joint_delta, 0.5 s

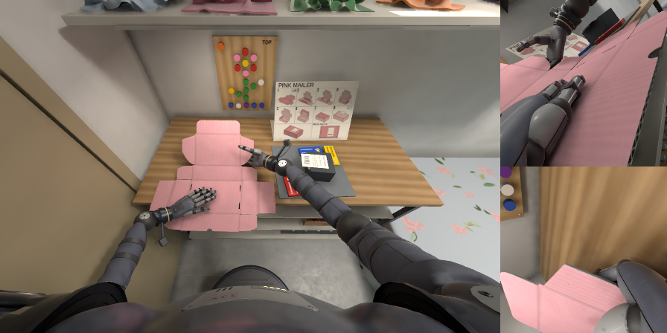R joints 34 13 -47 63 102 -20 72, 655 40 894, 29 92 26, 61 3 -79, 47, tips 15 16 124, 21 78 126, 4 78 125, -12 79 121, -27 80 109. L joints -9 24 0 81 98 -56 -96, 428 221 724, 29 -42 -86, -47 72 -51, 30, tips 56 -104 75, 26 -144 97, 4 -154 102, -17 -146 97, -40 -123 84. Torso joints 746. Base. Head 0 53. Camera 124 0 1450, 61 0 -79, 0 -100 0

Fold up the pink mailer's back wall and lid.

R420474620548570427241549t500475499i500534496m500536497r500526500l499521495 L504504493496488504516497t495498499i500500500m499502502r499505505l500505505 B500500500
